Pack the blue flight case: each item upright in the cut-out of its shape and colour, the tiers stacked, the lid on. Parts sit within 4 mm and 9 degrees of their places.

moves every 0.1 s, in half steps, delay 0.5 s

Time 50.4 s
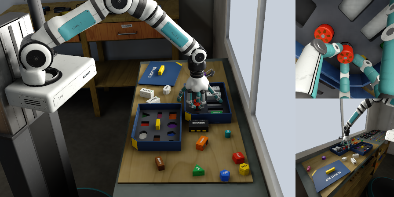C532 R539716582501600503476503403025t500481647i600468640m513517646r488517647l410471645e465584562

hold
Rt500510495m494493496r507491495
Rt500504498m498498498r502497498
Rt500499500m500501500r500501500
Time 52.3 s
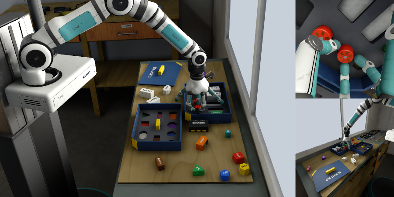C532 R539718582501600503476503403037t500474647i606466635m515521646r485522647l393465634e466586562

R475452515500504500500i501500499
R458448531500506500500
R436464549498508501500
R422482557498510501500
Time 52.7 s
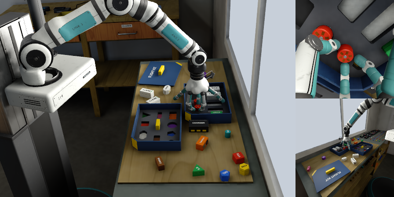C532 R539716582501600503476503403040t500472647i612464630m516522646r484522647l391465633e465585562

R415494562500512500500
R413498562500512500500
R414500564499510503500
R416502564499510503500
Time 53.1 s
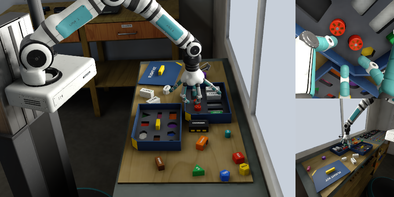C532 R531707588501600502472502404053t500466647i613464629m520528646r480527647l391465633e459575565

R415504562501512502500
R415504562500512500500
R415508562500510500500
R417510561501510502500
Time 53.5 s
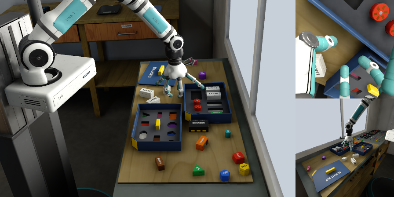C532 R513707602501600501464501407053t500466647i613464629m520528646r480528647l391465633e451568572

R423512555501510502500
R435514547499508503500
R454516532501506502500
R471516520500504500500
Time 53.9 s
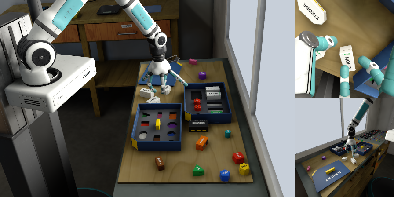C532 R495709616501600500456501410053t500466647i613464629m520528646r480528647l391465633e443565580

R486510509
hold
hold
hold
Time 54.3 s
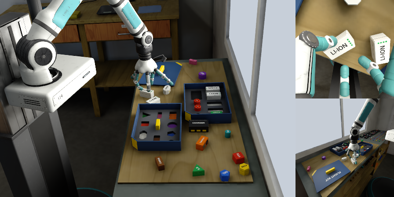C532 R481712626500600500451500413053t500466647i613464629m520528646r480528647l391465633e438565587

R497498499
R497500499t500502500m499499500r501498500l496499496
R497510499t500506500m497496500r503496500
R499520496
R499524498502500499500t500506500m497496500r503496500
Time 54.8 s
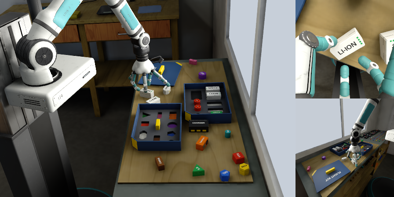C532 R480714628500600500450500413053t500466647i613464629m520528646r480528647l391465633e438566589

R500522500t500506500m497496500r503496500
R497512499t500506500m497496500r503496500
Rt500506500m497496500r503496500
Rt500500499m497496500r502498500
Rt500502499m500499500
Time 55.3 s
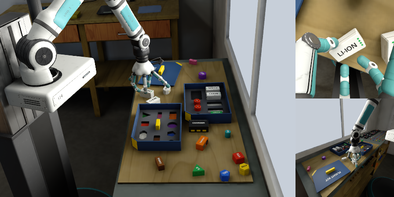C532 R479717628500600500450500413044t500471647i613464629m518525646r482524647l391465633e439568590

Rt500509496i498500502m497495497r504494496l497499497
Rt500517493i494502505m494491495r507489494l501500500
Rt500520489m491487492r510485491l503501503
Ri494502505r509485492l505502504
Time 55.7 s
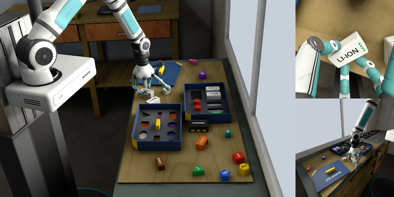C532 R479719628500600500450500413035t500475647i613464629m515521647r485521647l391465633e440570591

Rt500518490i494502505m492486492l504501503
R499494498i494502505r508484492l504501503
R501480497500498500500i494502504m493486493r507484492l505501503
R506464494i494502504
R527452485500496500500i493502504
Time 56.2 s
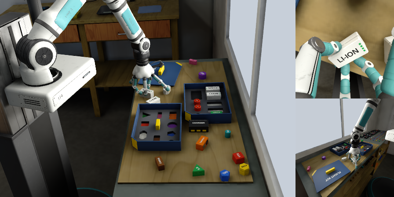C532 R479719628500600500450500413031t500478646i607465634m514521646r487521646l395466636e440570591

R551446475500492500500i493502504m494486493l504502502
R575450465500488500500i493502504l505502503
R587460458500486500500i494502503l505502503
R593470456500484500500i495502502l505502503
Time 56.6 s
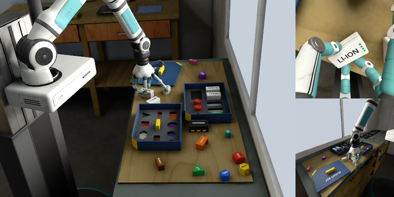C532 R480717628500600500451500413031t500478646i601467639m513521646r487521646l400467640e439567589

R594476454500484500500
R594480454499484498500
R594484454499484498500m495485493r506483492
R594488454499484498500
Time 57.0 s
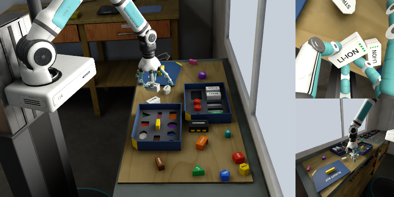C532 R493707622500600501457501410031t500478646i593470643m513520646r487520646l405469642e442565581

R596492453500484500500
R597496455500484500500
R595502456499484498500
R594510454499484498500
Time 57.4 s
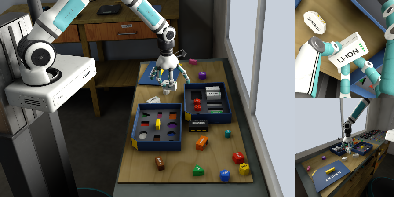C532 R514702612500600501468501405031t500478646i589471645m513520646r487520646l409471645e450569575

R590518455499484498500
R580526461499486498500
R564532470499490498500
R540532480501494497500m495485493r505483492
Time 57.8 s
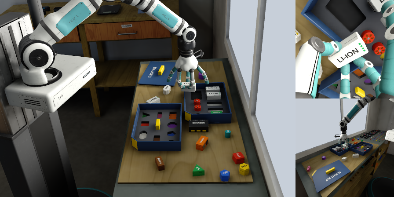C532 R535701602499600501480501402031t500478646i589471645m513520646r487520646l409471645e460580570

R520528489501496497500
R507514496
R499504498
hold
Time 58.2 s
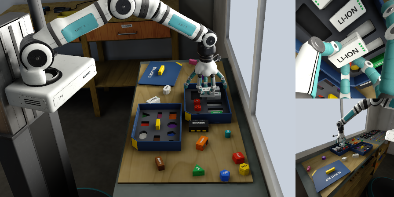C532 R554707593499600500491500400031t500478646i589471645m513520646r487520646l409471645e469598567

hold
R496500499
R496502499501500497500
R496504499m497485493r504483492
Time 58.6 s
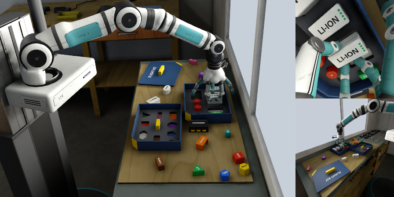C532 R559712592500600501493501400031t500478647i589471645m513520646r486520646l409471645e471603566

R497504499
R497508499
R497510499
R496512499
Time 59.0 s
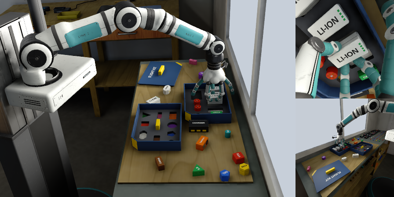C532 R559713592500600501493501400031t500478647i589471645m513520646r486520646l409471645e471603566

R497510499
hold
R497498499
hold
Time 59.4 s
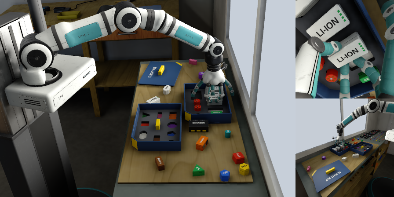C532 R559715592501600501493501400031t500477647i589471645m513520646r486519646l409471645e471604566

hold
Rt500514493m496490495r505488494
Rt500505498m499496499r501495499
Rt500499500m501500500r499500500
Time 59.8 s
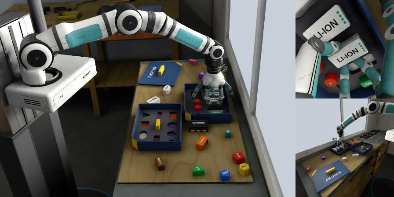C532 R559717592501600501493501400031t500477647i589471645m513520646r486519646l409471645e471606566

Rm501501500r499501500
hold
Rt500500499r499501499
Rt500497500i502499499m502502500r498502500l499500499
Rt500496499m503503500r497503500
Rr498502500
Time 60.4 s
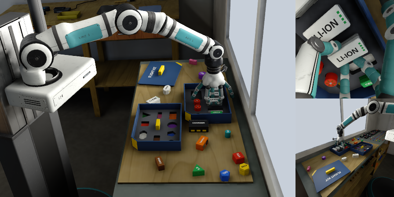C532 R559717592501600501493501400034t500475647i589471645m514520646r486520647l409471645e471606566

Ri510497495l490496494
Rt500499500i513496493m501500500l487495492
Ri516495490l487496492
Ri512496491l488496491
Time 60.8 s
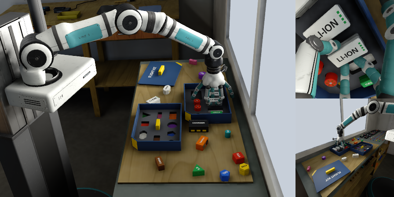C532 R559717592501600501493501400038t500473647i590471644m515522646r484522646l409471645e471606566

Ri510497492l491497492
hold
R497494499t500497500m501502500r498502500l496499496
R497474499t500494500i501499499m503505500r496505500
